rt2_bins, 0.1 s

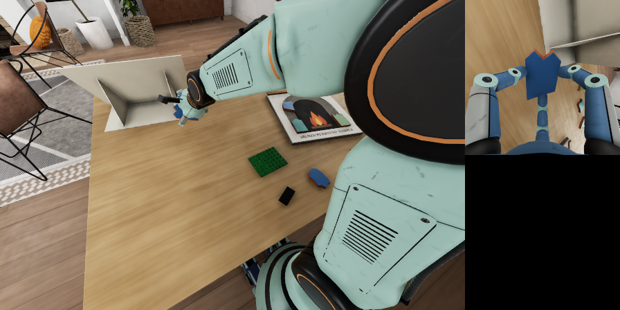R 569 122 144, 67 17 -72, 57 -74 36, 54, tips 0 -35 147, 30 18 146, -30 18 146. Base. Head -26 54. Camera 73 178 522, 52 -26 -81, -44 -90 0

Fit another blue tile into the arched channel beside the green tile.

0 125 115 130 111 123 139 185 128 128 128 128 128 128 128 128 128 128 128 128 128 128
